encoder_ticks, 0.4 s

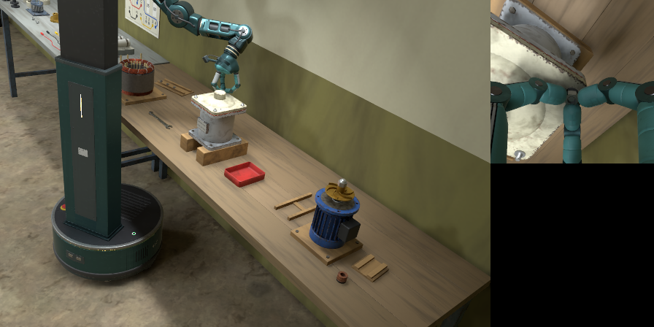R joints 80 44 47 -35 -112 -63, 100 -486 225, -1 0 -100, 91 -42 -1, 11, tips 0 -15 138, 13 8 134, -9 5 137. Torso joints 834. Base. Camera -1612 -1150 986, 82 25 -51, 37 -92 13
2963,2545,2587,1645,770,1332,11,0,-15,138,13,8,134,-9,5,137,834,0,0,2048

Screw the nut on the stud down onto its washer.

2948,2390,2879,1606,1009,805,16,0,-18,137,14,8,134,-10,6,136,834,0,0,2048
